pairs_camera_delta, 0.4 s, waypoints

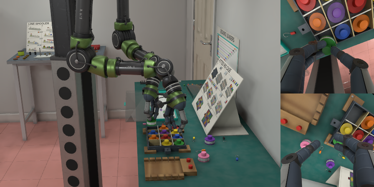R 142 135 1472, 3 95 32, -55 -25 79, 28, tips 0 -23 145, 12 22 146, -12 22 146. L 51 106 1681, 2 95 31, -48 29 -83, 9, tips 0 14 145, 12 -10 146, -12 -12 146. Base. Camera 721, -3 -95 -32

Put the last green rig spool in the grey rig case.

R: position x=+0 y=+0 z=+0 grip=+1 thumb thumb_x=+0 thumb_y=+0 thumb_z=+0 index index_x=+0 index_y=+0 index_z=+0 middle middle_x=+0 middle_y=+0 middle_z=+0 | L: position x=+4 y=+17 z=+6 rotation rx=+1.9 ry=+0.4 rz=-1.5 grip=-9 thumb thumb_x=+0 thumb_y=-13 thumb_z=-5 index index_x=+0 index_y=+12 index_z=-5 middle middle_x=+0 middle_y=+13 middle_z=-6 | base forward=+0 left=+0 turn_left=+0.0
